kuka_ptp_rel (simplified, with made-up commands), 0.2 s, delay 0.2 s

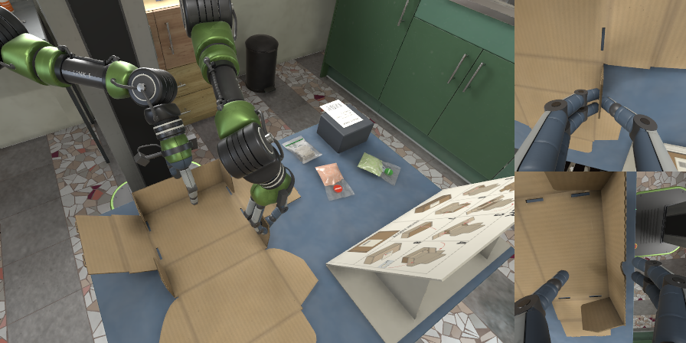R joints -44 -6 94 -33 -61 -125, 400 13 73, 3 0 -100, -100 2 -3, 90, tips 0 -55 146, 12 53 147, -12 53 147. L joints -15 20 60 -32 -84 -70, 587 123 59, 10 -16 -98, 4 99 -16, 0, tips 0 8 145, 12 -8 146, -12 -7 147. Torso joints 759. Base. Camera 852 -83 640, -53 36 -77, 53 85 3

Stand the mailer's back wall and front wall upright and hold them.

R: PTP_REL {A1 1.44, A2 1.72, A3 -3.46, A4 -0.11, A5 2.24, A6 -0.21}
R: GRIP(90.8)
